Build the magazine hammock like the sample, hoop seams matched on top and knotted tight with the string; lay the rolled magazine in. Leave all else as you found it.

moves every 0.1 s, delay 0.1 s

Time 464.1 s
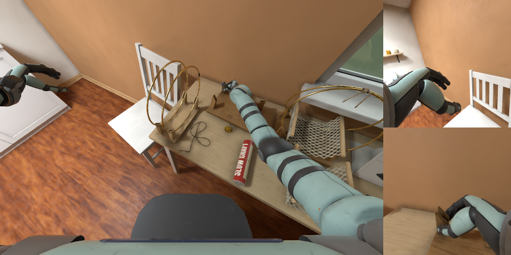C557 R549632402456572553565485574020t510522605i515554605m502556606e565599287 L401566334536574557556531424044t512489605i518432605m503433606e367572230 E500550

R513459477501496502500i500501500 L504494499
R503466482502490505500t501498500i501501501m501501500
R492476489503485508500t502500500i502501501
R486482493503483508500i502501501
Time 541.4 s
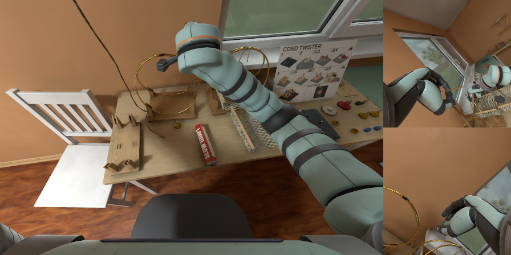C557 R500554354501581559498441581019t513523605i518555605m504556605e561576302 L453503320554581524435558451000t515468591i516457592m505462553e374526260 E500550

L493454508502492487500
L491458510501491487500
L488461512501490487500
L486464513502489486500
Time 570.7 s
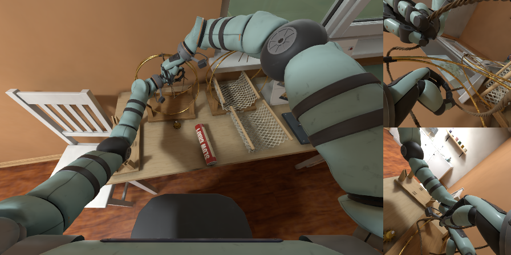C557 R479590360486599498402486487000t512536606i517544606m503540605e542531305 L491601387571550550459587471000t515468591i516457592m505462553e440598289 E500550

hold
hold
Rt501507498i500496499m500502500
Rt501493500i501508501m500512501
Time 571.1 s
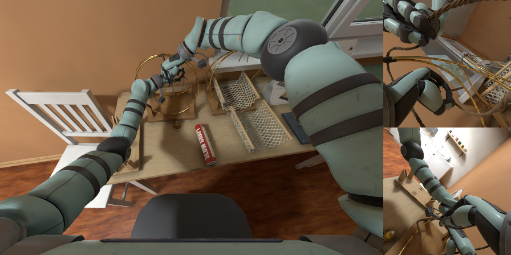C557 R478590360486599498402486487000t512536606i517544606m503540605e542531305 L491601387571550550459587471000t515468591i516457592m505462553e440598289 E500550

Rt501487499i500512499m500519500
Rt500481499i500518499
Rt500484498i500512498m500512499
Rt500490499i500509499
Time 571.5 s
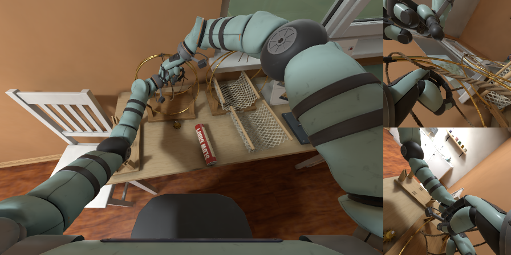C557 R478590360486599498402486487020t513524605i518555606m503557605e542531305 L491601387571550550459587471000t515468591i516457592m505462553e440598289 E500550

Rt500496500
Rt500499500
hold
R501498497
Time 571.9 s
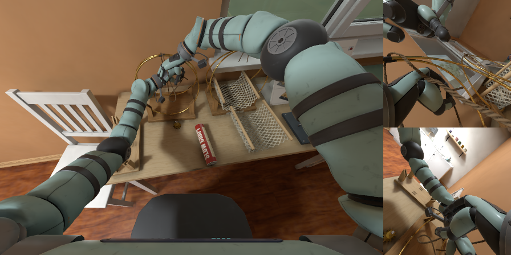C557 R478590360486599498402486487031t513517604i518561605m503561605e542531305 L491601387571550550459587471000t515468591i516457592m505462553e440598289 E500550

R502493497
R503487496
R504484496
R503484496
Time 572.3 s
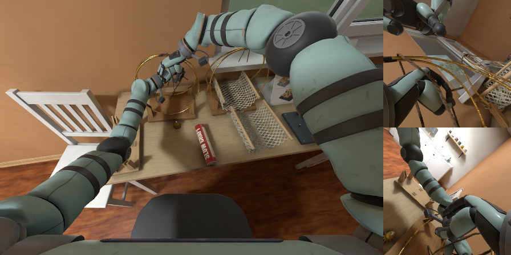C557 R479587359486599499402486487031t513517604i518561605m503561605e543529304 L491601387571550550459587471000t515468591i516457592m505462553e440598289 E500550

R502489496
hold
hold
hold
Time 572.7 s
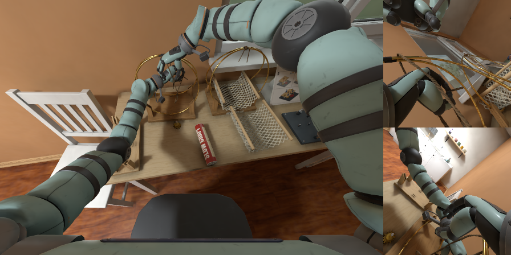C557 R480583359486599498402486487031t513517604i518561605m503561605e544526304 L491601387571550550459587471000t515468591i516457592m505462553e440598289 E500550

hold
hold
hold
R501498497
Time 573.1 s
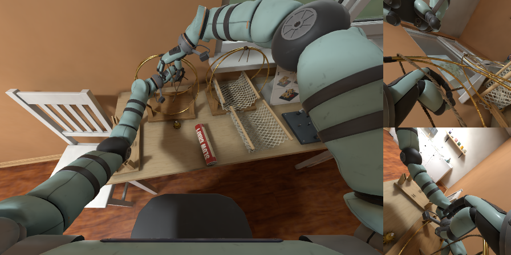C557 R480583359486599498402486487031t513517604i518561605m503561605e544526304 L491601387571550550459587471000t515468591i516457592m505462553e440598289 E500550

hold
hold
hold
hold
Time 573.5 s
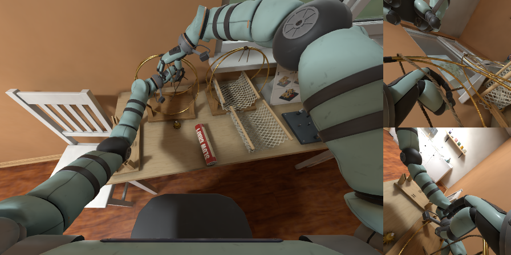C557 R480583359486599498402486487031t513517604i518561605m503561605e544525304 L491601387571550550459587471000t515468591i516457592m505462553e440598289 E500550

hold
hold
hold
hold
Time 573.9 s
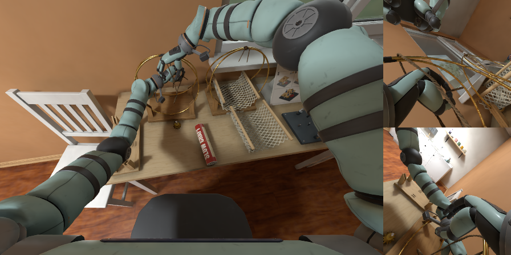C557 R480583359486599498402486487031t513517604i518561605m503561605e544525304 L491601387571550550459587471000t515468591i516457592m505462553e440598289 E500550

hold
hold
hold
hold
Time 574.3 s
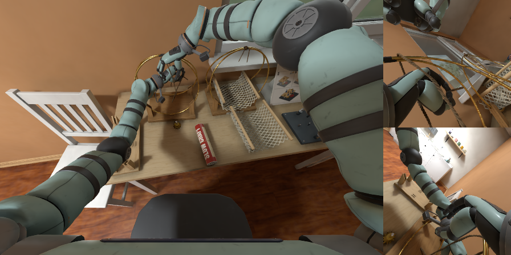C557 R480583359486599498402486487031t513517604i518561605m503561605e544525304 L491601387571550550459587471000t515468591i516457592m505462553e440598289 E500550

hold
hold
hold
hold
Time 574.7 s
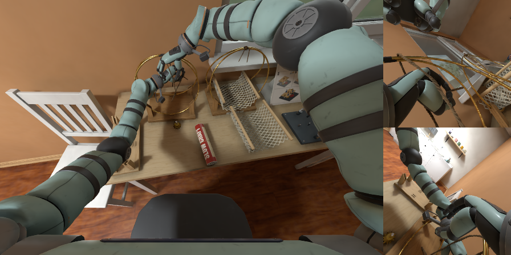C557 R480583359486599498402486487031t513517604i518561605m503561605e544525304 L491601387571550550459587471000t515468591i516457592m505462553e440598289 E500550

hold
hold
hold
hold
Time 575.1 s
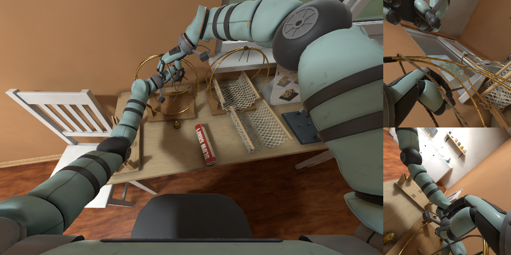C557 R480583359486599498402486487031t513517604i518561605m503561605e544525304 L491601387571550550459587471000t515468591i516457592m505462553e440598289 E500550

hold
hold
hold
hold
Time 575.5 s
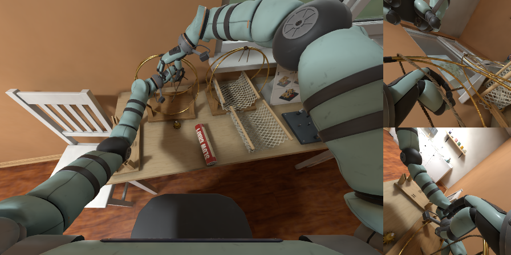C557 R480583359486599498402486487031t513517604i518561605m503561605e544525304 L491601387571550550459587471000t515468591i516457592m505462553e440598289 E500550

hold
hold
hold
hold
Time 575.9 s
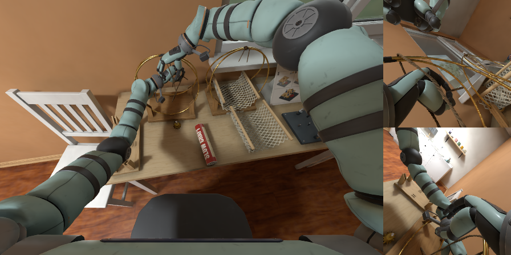C557 R480583359486599498402486487031t513517604i518561605m503561605e544525304 L491601387571550550459587471000t515468591i516457592m505462553e440598289 E500550

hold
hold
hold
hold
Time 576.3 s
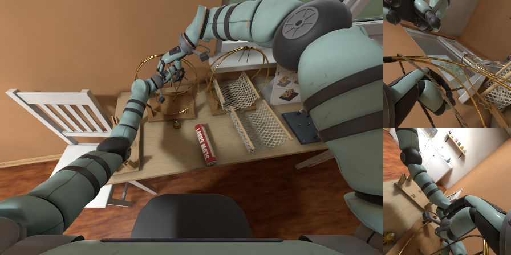C557 R480583359486599498402486487031t513517604i518561605m503561605e544525304 L491601387571550550459587471000t515468591i516457592m505462553e440598289 E500550

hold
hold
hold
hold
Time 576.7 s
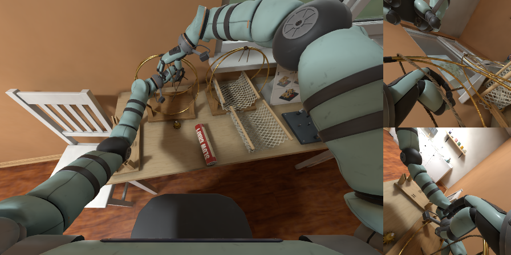C557 R480583359486599498402486487031t513517604i518561605m503561605e544525304 L491601387571550550459587471000t515468591i516457592m505462553e440598289 E500550

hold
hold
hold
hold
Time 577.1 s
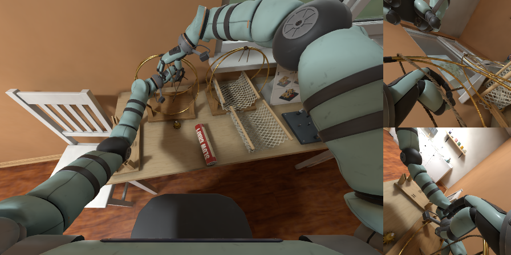C557 R480583359486599498402486487031t513517604i518561605m503561605e544525304 L491601387571550550459587471000t515468591i516457592m505462553e440598289 E500550

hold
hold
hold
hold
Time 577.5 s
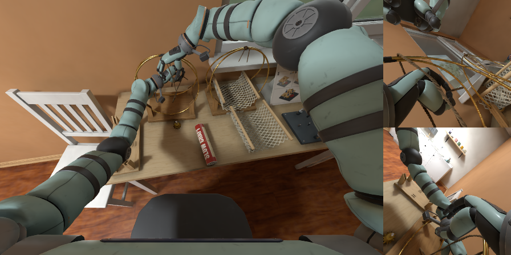C557 R480583359486599498402486487031t513517604i518561605m503561605e544525304 L491601387571550550459587471000t515468591i516457592m505462553e440598289 E500550

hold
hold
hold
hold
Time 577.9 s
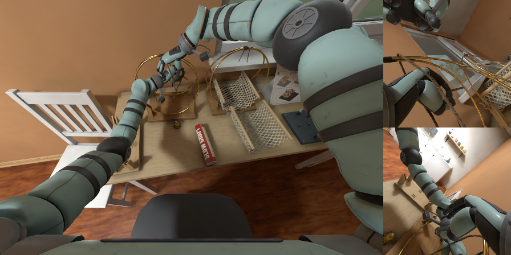C557 R480583359486599498402486487031t513517604i518561605m503561605e544525304 L491601387571550550459587471000t515468591i516457592m505462553e440598289 E500550

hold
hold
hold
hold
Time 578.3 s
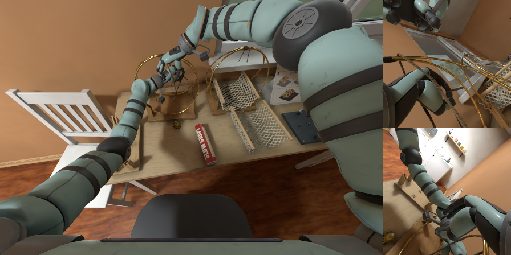C557 R480583359486599498402486487031t513517604i518561605m503561605e544525304 L491601387571550550459587471000t515468591i516457592m505462553e440598289 E500550

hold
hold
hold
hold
